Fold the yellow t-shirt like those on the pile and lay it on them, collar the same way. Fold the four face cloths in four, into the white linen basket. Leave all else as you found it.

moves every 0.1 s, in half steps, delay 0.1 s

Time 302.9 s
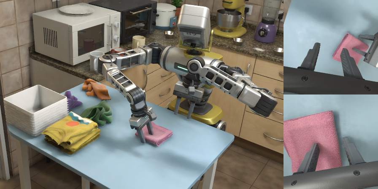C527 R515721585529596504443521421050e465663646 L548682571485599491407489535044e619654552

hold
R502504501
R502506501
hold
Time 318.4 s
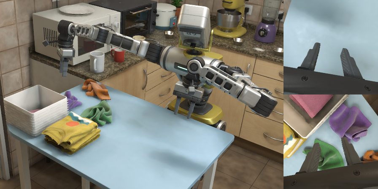C527 R416675638492599490462506592044e451645705 L548682571485599491407489535044e619654552

R535530479502530494500
R539536477502532494500
R539538477502532494500
R536540478502532494500
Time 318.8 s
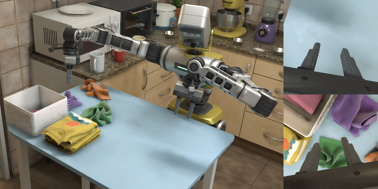C527 R423681634493600493483506598044e450646703 L548682571485599491407489535044e619654552

R534542476502532494500
R534544476502530494500
R533546478503526493500
R534548476505520494500
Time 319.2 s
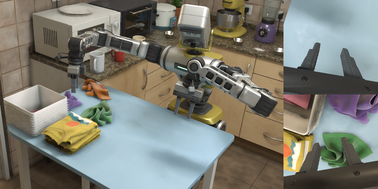C527 R431690629496600496506504600044e449648701 L548682571485599491407489535044e619654552

R536552475507514495500
R529556480505510497500e498508478
R520558485505510497500e498508480
R509560492504506498500
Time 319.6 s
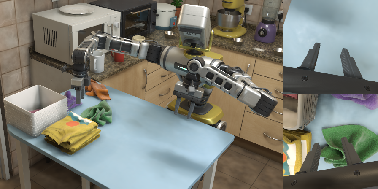C527 R437702624499600500517500599044e449650696 L548682571485599491407489535044e619654552

R502562497
R500552500
R500536500
R500518500
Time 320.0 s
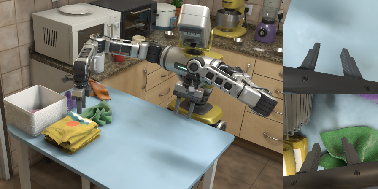C527 R438714623500600502518498598044e448654694 L548682571486599491407489535044e619653552

hold
hold
hold
R498508499
R498516499
